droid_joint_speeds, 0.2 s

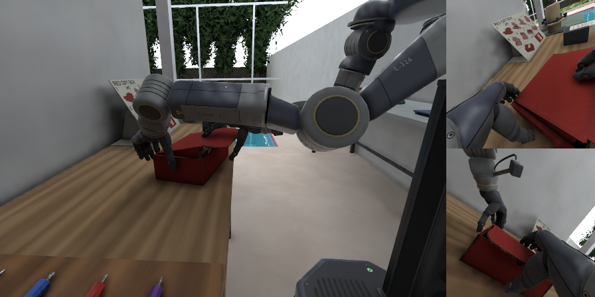R joints -8 20 -46 91 -55 -73 70, 543 1 863, 61 -12 -78, 77 -16 62, 88, tips 15 -5 124, 21 98 126, 4 99 125, -13 99 122, -27 97 106. L joints 9 62 -27 35 63 -67 -40, 685 77 843, -8 -28 -96, -73 67 -13, 78, tips 15 0 125, 21 -94 125, 4 -93 125, -12 -94 122, -27 -92 108. Torso joints 527. Base. Camera 462 631 1064, 10 -94 -32, -99 -10 -1

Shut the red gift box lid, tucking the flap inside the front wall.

[0.02, 0.10, 0.04, -0.01, 0.05, 0.04, -0.07, 0.08, 0.000, 0.000, 0.000, 0.000, 0.000, 0.000, 0.000, 0.000, 0.000, 0.000, 0.000, 0.000, 0.000, 0.000, 0.000, 0.00, 0.00, 0.00, 0.00, 0.00, 0.00, 0.00, 0.19, 0.000, 0.000, 0.000, 0.000, 0.000, 0.000, 0.000, 0.000, 0.000, 0.000, 0.000, 0.000, 0.000, 0.000, 0.000, 0.000, 0.000, 0.000, 0.00]
